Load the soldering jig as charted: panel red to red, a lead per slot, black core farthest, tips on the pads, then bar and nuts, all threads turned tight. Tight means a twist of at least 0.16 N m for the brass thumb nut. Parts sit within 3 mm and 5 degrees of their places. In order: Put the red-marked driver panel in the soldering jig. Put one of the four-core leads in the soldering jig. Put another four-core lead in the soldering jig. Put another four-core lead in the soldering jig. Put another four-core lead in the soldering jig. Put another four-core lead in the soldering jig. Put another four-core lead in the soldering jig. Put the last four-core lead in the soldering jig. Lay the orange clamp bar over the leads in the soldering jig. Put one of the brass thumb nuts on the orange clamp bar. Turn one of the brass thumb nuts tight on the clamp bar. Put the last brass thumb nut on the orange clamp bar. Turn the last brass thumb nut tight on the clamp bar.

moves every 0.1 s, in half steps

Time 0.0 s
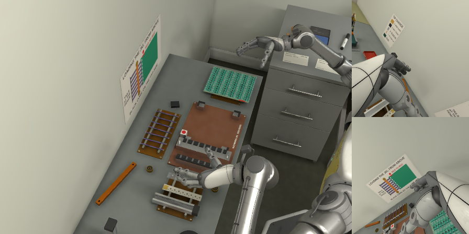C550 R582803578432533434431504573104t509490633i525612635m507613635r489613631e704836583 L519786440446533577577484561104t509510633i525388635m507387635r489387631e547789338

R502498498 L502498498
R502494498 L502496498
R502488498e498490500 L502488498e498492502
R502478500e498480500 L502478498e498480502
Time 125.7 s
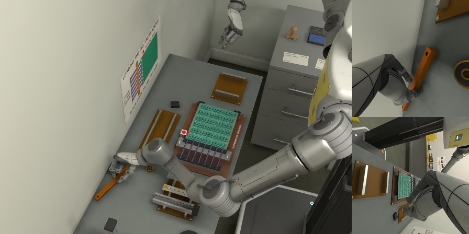C550 R558816615442577472543500410003t516537635i517565636m507547580r489543571e650739636 L449865471456577453577506437004t516464634i519436635m507452573r489456565e540796413

L502482498t502480493i502521492m500500497r500499497e491488498
L502464498t502480493m500500497r500499497e486482491
L502448500t502480493m500500497r500499498e485478485
L506438499t502480493m500499497e486476480
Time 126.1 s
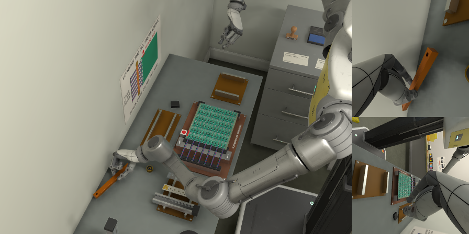C550 R558816615442577472543500410003t516537635i517565636m507547580r489543571e650739636 L449859471456577453577506437004t516464634i518436635m507452570r489455561e539793410

L517422503t502480493r500498499e485472476
L534416510t502480493e487474474
L563438520500502500500t502480493e498490478
L587468528498506500500t502480493e509508484
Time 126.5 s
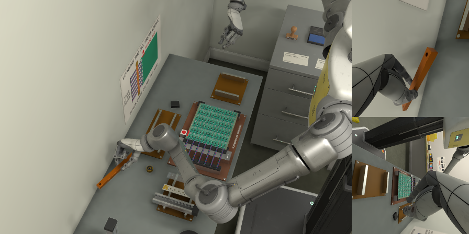C550 R558816615442577472543500410003t516537635i517565636m507547580r489543571e650739636 L454845473456577454577506437004t516464634i518436635m507451568r489453560e537788403

L600490531498514500500t502480493e517514480
L600498531500526500500t502480493
L590500525500534498500t503480493
L581500521500536498500t503480493
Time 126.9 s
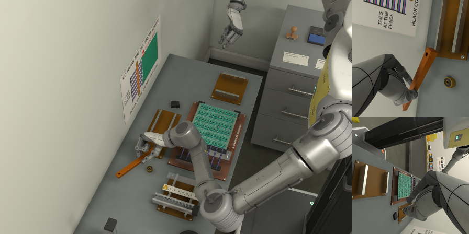C550 R558816615442576472543500410003t516537635i517565636m507547580r489543571e650739636 L475843481448576462565506424004t516464634i518436635m507451568r489453560e541790396

L577502520500536498500
L575502520500538500500e510492467
L578502522500538500500e506488470
L575500520500538500500
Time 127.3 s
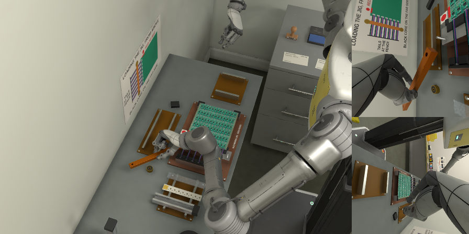C550 R558816615442576472543500410003t516537635i517565636m507547580r489543571e650739636 L491843486440576476543506410004t516464634i518436635m507451568r489453560e543789389

L575500520500538498500
L575500520500538498500
L575500520502538500500
L575500520502540500500
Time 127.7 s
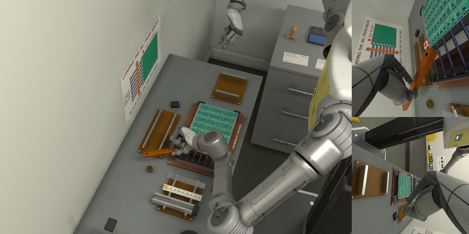C550 R558816615442576472543500410003t516537635i517565636m507547580r489543571e650739636 L506843491436576493518506402004t516464634i518436635m507451568r489453560e545788384

L575502520500540498500
L573500518500538498500e492482489
L573500520502538498500e491482494
L573502520502540500500
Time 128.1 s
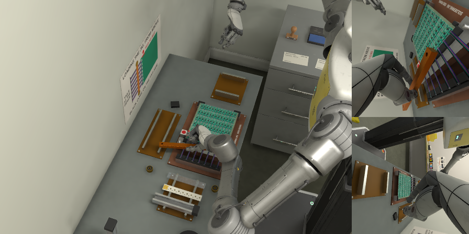C550 R558816615442577472543500410003t516537635i517565636m507547580r489543571e650739636 L519843495436576508494505400004t516464634i518436635m507451568r489453560e545785381

L571502519500538500500
L567504518500536498500
L549512513500526498500
L528524507500514498500
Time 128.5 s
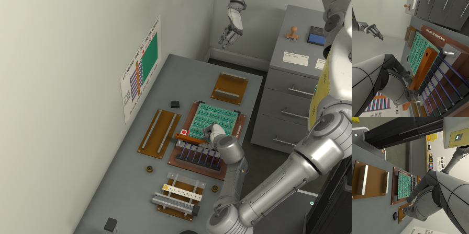C550 R558816615442576472543500410003t516537635i517565636m507547580r489543571e650739636 L534844500441576525467505406004t516464634i518436635m507451568r489453560e544783381

L511520502
L504506497502502500500
hold
hold
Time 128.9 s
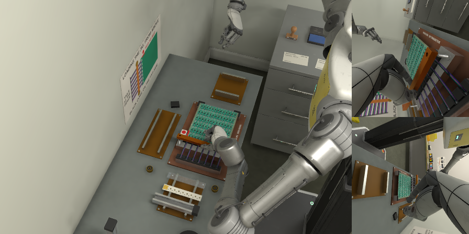C550 R558816615442577472543500410003t516537635i517565636m507547580r489543571e650739636 L535846501442577527465506407004t516464634i518436635m507451568r489453560e545785381

L502506500504498499500
L502514498508494498500
L502516498
L502512498504498499500
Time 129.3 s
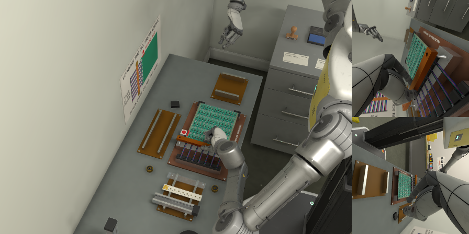C550 R558816615442577472543500410003t516537635i517565636m507547580r489543571e650739636 L535848501442576528467509406004t516464634i518436635m507451568r489453560e549789380

L502508498
L502506498
hold
L502500498
